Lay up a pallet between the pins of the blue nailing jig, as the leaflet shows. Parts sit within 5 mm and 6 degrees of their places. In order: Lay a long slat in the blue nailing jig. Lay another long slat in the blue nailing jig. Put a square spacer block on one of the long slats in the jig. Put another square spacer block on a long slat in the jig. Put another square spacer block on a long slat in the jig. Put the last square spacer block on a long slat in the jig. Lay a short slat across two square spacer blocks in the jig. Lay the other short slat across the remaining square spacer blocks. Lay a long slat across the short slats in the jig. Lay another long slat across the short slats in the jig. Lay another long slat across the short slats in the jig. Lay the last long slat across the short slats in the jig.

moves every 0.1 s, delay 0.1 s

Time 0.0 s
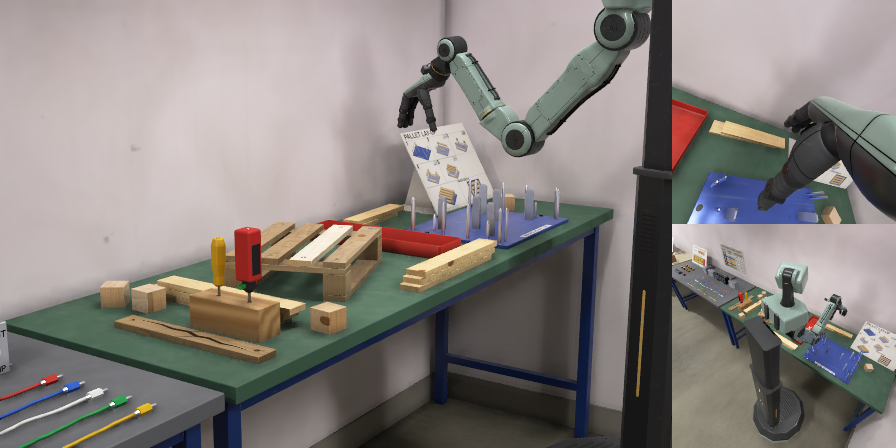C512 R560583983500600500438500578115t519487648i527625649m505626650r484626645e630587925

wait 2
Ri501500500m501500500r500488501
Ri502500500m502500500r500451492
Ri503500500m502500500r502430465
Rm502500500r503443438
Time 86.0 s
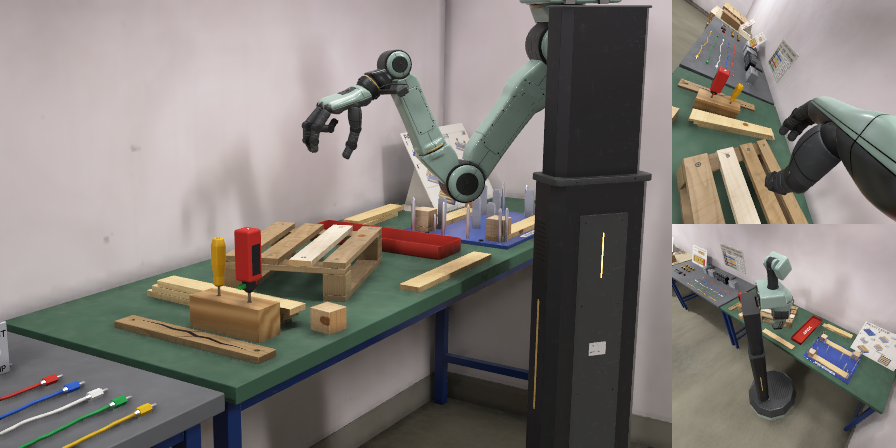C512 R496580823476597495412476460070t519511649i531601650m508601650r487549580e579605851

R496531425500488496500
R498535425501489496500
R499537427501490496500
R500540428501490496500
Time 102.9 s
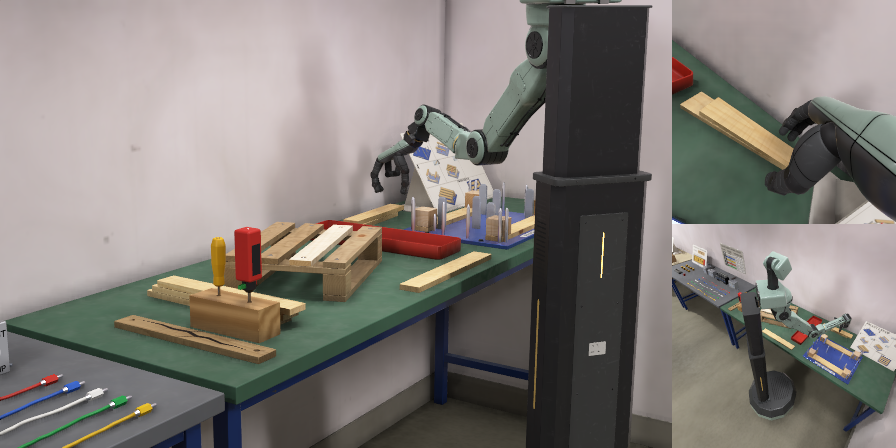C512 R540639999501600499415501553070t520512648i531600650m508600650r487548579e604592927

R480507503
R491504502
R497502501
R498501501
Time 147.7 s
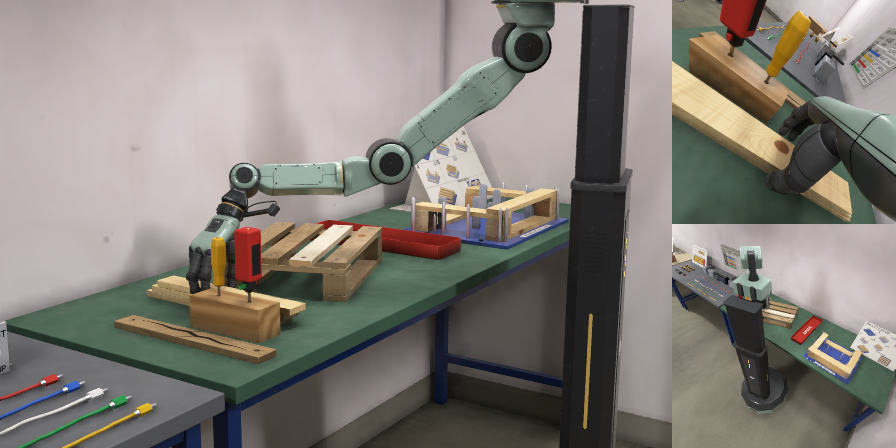C512 R432654776500600499442500418070t519512649i531601650m508601650r487548580e531587813

Rt500509500i500492500m500492500
Rt500511500i500490500m500490500
Rt500502500i500498500m500498500
Rt501513498i499494499m500494498r500500498
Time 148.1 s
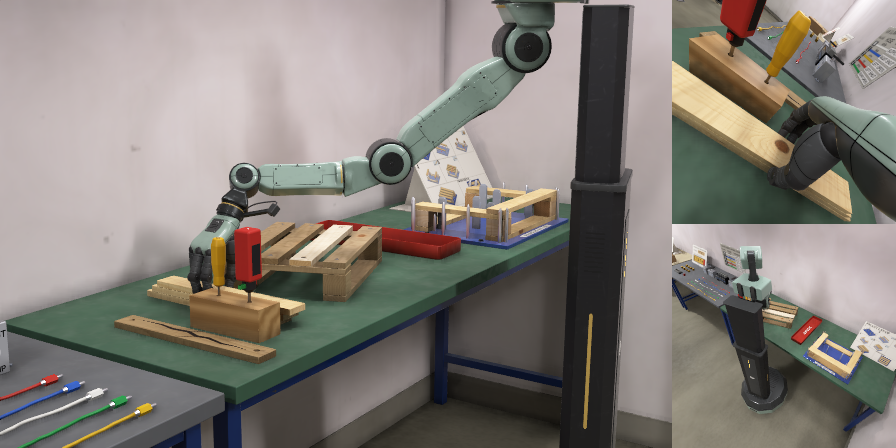C512 R432654776500600499442500418054t519520649i531592650m508592650r487548580e531587813

Rt502528493i499487497m500488496r500500496
Rt503538489i498481496m500482494
R500497500r500500496
R500484500t504538489i498478496m499479495r500500497
R501469502r500500497
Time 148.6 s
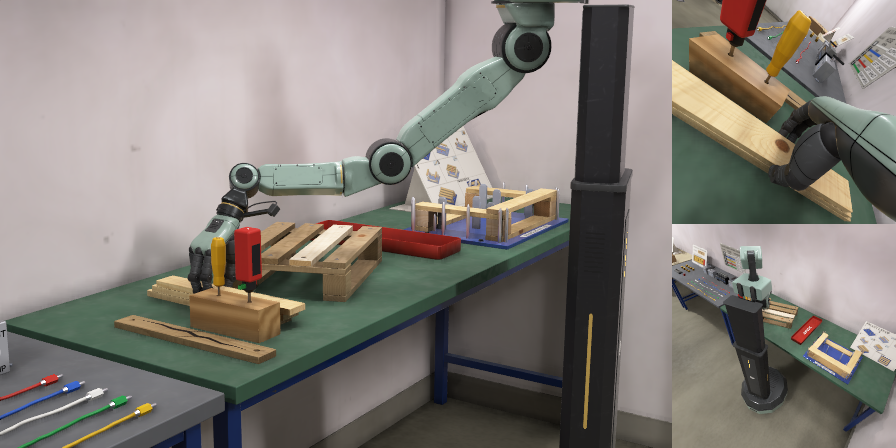C512 R432654776500600499442500418049t519523648i530591650m508591649r487548575e531587813

R506460507500501500500t504537489r500501497
R510457512500502500500t503535490i499482496m499482495r500501497
R516462519500504499500t502530493i499484497m500485496r500501497
R521471526500505499500t502526494i499486497m500487496r500501497
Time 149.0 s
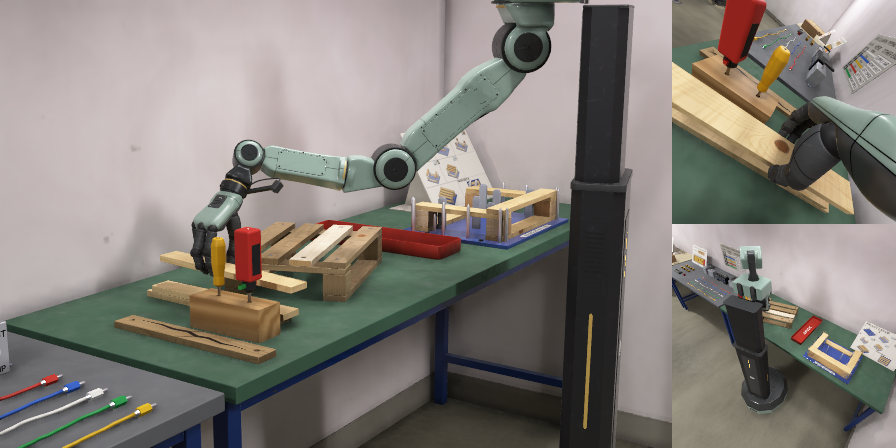C512 R434638779499600500441499419049t520523649i530590650m508590650r487549571e534591815

R526481533500506499500t501523495i499488498m500489497
R533489541500508499500t501521496i499489498r500502498
R539495549500510498500m499490497
R543499554500510498500t502523495i499488498m499489497
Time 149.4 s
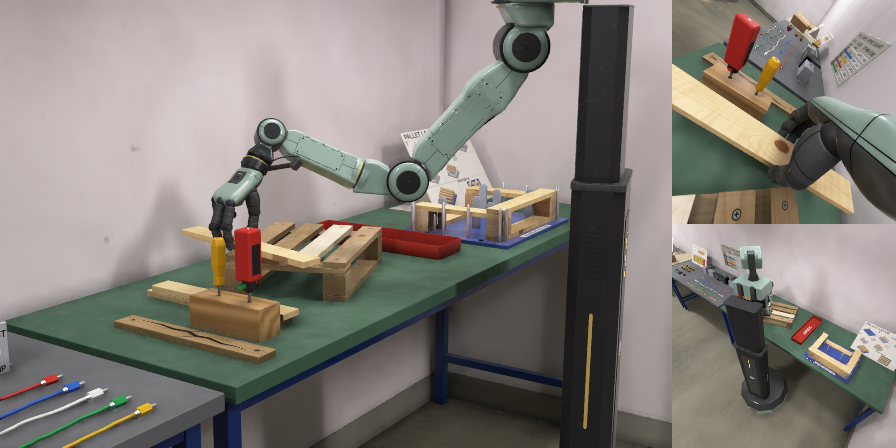C512 R443629791499600500434499425049t519522649i531590650m508590650r487550568e544600821

R545500557500511499500t502527494i499487498m499488497
R547501559500511499500t502529493i499486497m500486496
R547500559500511498500t502530493i499485497
R547500559500512498500
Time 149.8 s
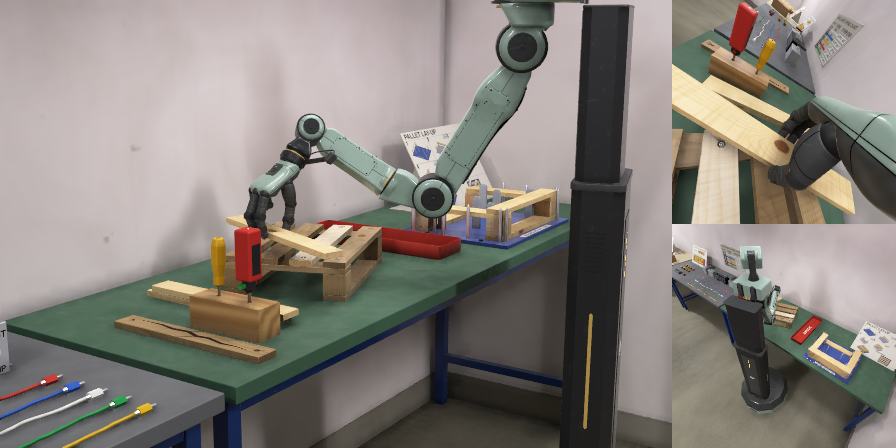C512 R464628818498600499422498438049t519522649i531590650m508590650r487552567e561611829

R547501558501512498500
R548501558501511498500
R549500558500511498500
R549500557500512498500
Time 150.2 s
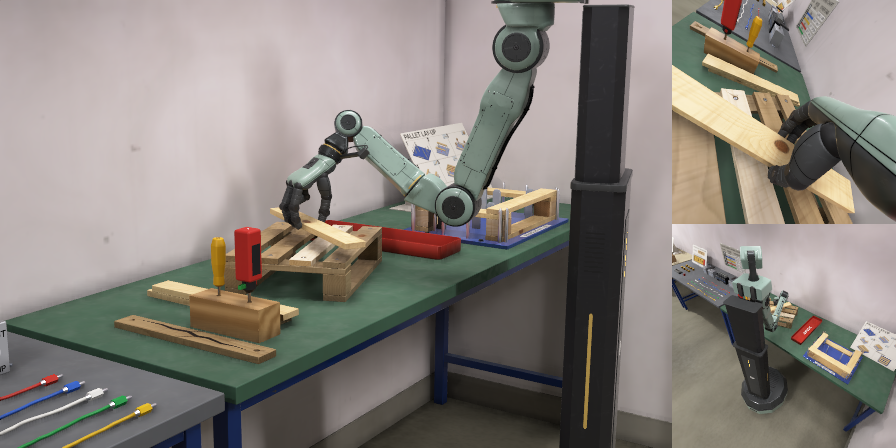C512 R485628844499600500412499453049t519522649i531590650m508590649r487552567e577617835

R550500556501512498500
R550500555501511499500
R551501555500511499500
R551501554500511498500
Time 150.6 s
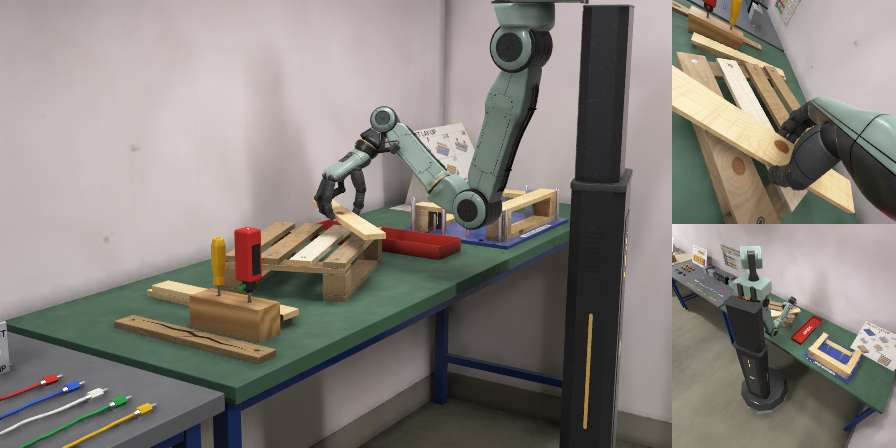C512 R503628865499600499406499467049t519522649i531590650m508590649r487552567e588620838

R550500553500511498500
R551500553500512498500
R552500553501512499500
R553500554501511499500
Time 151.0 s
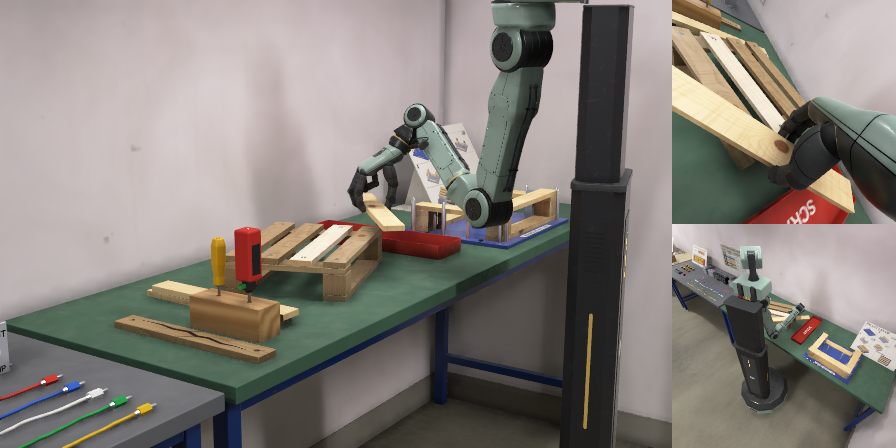C512 R528628892499600498401499486049t519522649i531590650m508590649r487552567e595620842

R554500553500511498500
R554500553500512498500
R554499553500512499500
R554499552500511499500
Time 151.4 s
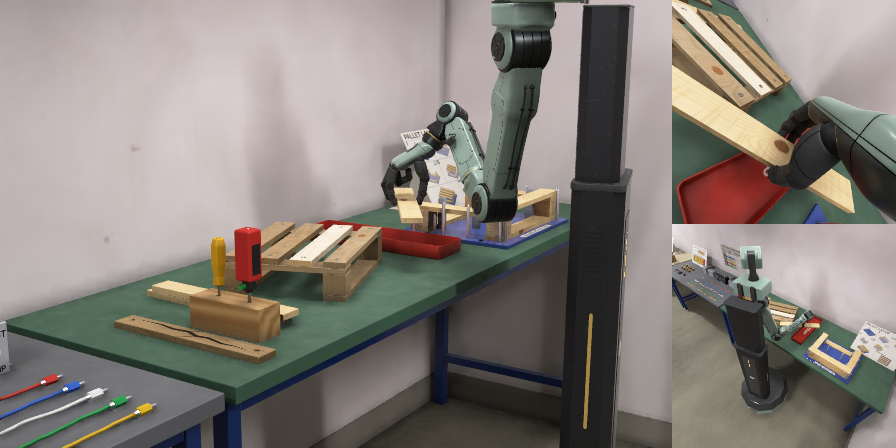C512 R551628915499600499400499503049t519522649i531590650m508590649r487552567e600618851

R555500552500511499500
R556500552500512499500
R556500552500512499500
R555499552501512498500
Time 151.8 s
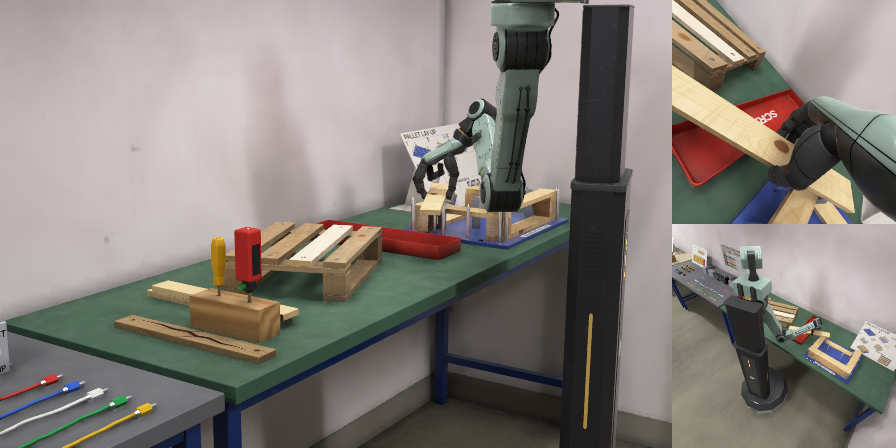C512 R574628938498600498402499520049t519522649i531590650m508590649r487552567e607614864

R556499552501512498500
R556499551500512499500
R556499550500512500500
R555499549501511499500
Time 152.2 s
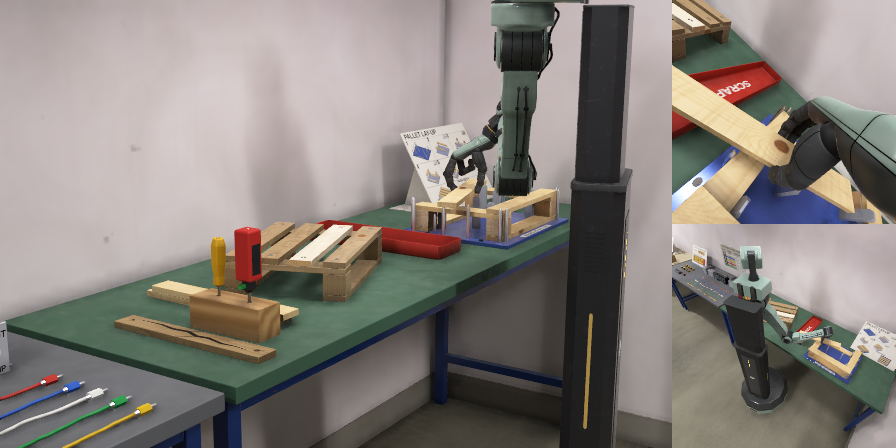C512 R598628961499600497407500537049t519522649i531590650m508590649r487552567e617605879

R553499547501511499500
R545499540501510499500
R536499532501508499500
R525499522501505499500t503529493i499486497
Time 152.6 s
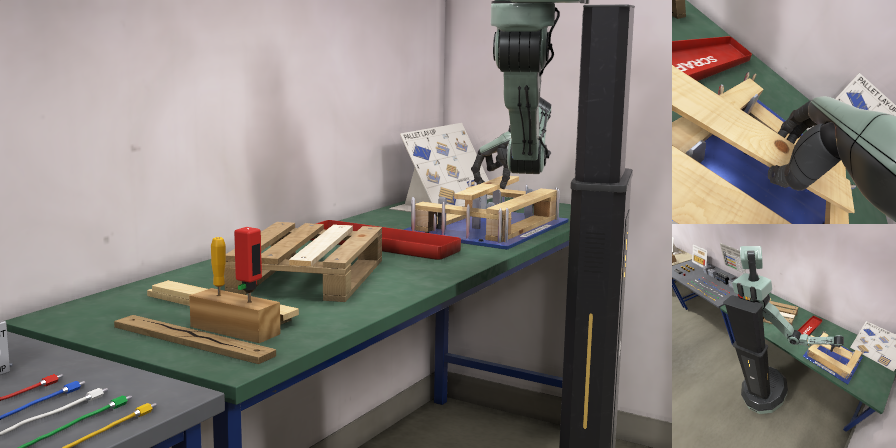C512 R618628979498600496413500550049t519522649i531590650m508590649r487552567e627593892

R515498513501503499500
R508499506
R504499503501501500500
hold
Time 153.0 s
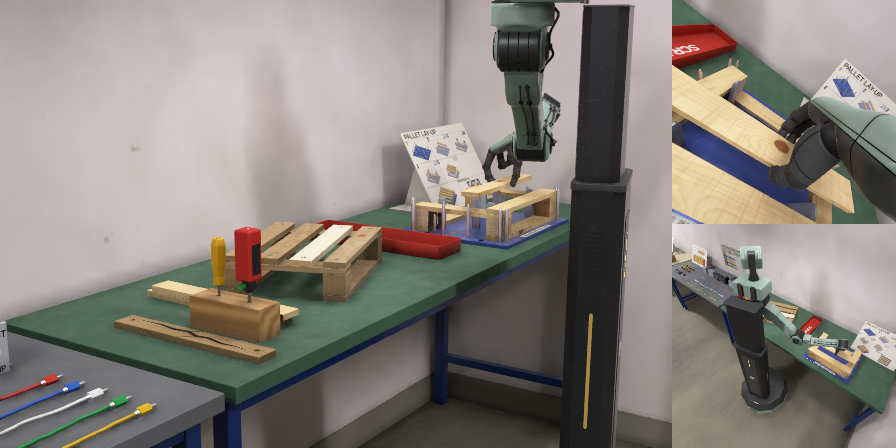C512 R627628988499600497417501556049t519522649i531590650m509590649r487552567e631586896

hold
R500500500
hold
R500499500
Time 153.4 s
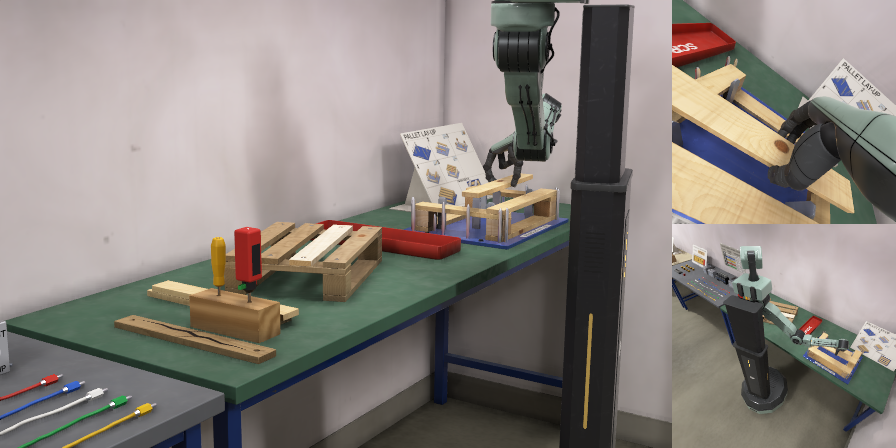C512 R628628989499600497417500556049t520522649i531590650m509590649r487552567e632586897

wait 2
R500506500500501500500
R501514501
R501519501
R501520501
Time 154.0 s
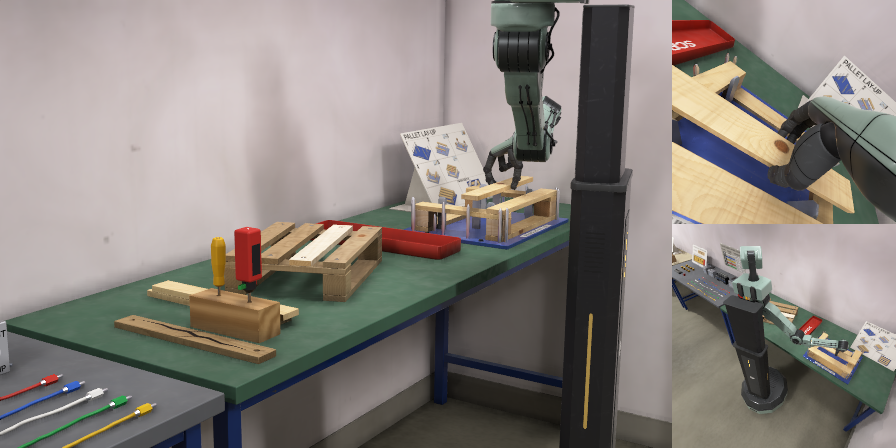C512 R628631989498600497418500557049t520522649i531590650m509590649r487552567e632587896

R500516499
R500509499
R500504500
R500502500
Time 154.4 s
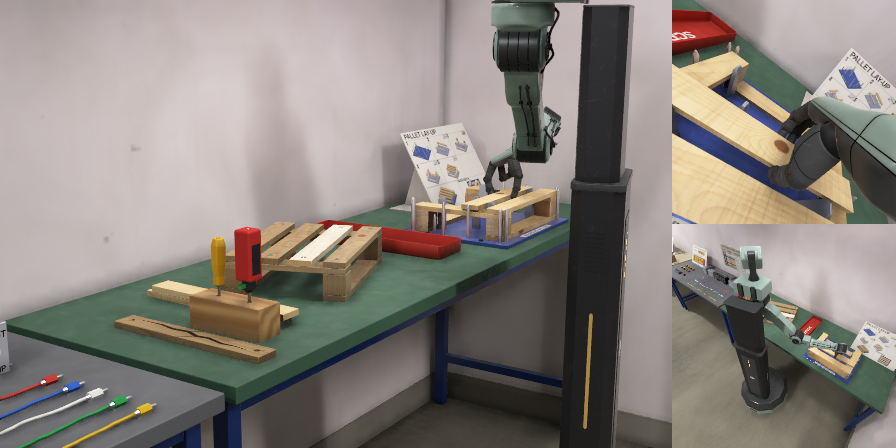C512 R628638989498600497418500557049t520522649i531590650m509590649r487552567e631587896

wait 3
R500501499t502518497i499491499m499492498
Rt500503500i500499500m500498500
Rt500499500i500501500m500501500
R500501500
Rt500499500i500501500m500501500
